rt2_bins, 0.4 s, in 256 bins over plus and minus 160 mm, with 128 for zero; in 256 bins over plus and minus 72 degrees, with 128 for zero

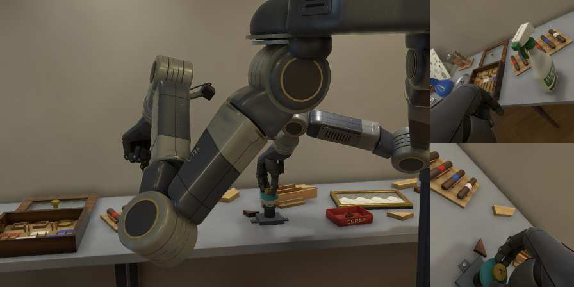R 509 -141 92, 0 0 -100, 96 -28 0, 27, tips 14 25 124, 24 67 126, 6 67 125, -10 43 56, -22 42 51. L 428 259 225, 0 0 -100, -100 0 0, 31, tips 15 -15 124, 15 -78 125, 7 -44 74, -10 -40 66, -21 -39 60. Base. Camera -469 762 487, 79 -58 -20, -60 -80 -3

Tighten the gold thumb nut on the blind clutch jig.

0 128 128 128 127 128 204 182 129 129 128 128 129 128 128 128 128 128 126 135 128 125 132 128 128 128 128 128 128 173 128 128 128 128 128 128 128 128 128 128 128 128 128 128 128 128 128 128
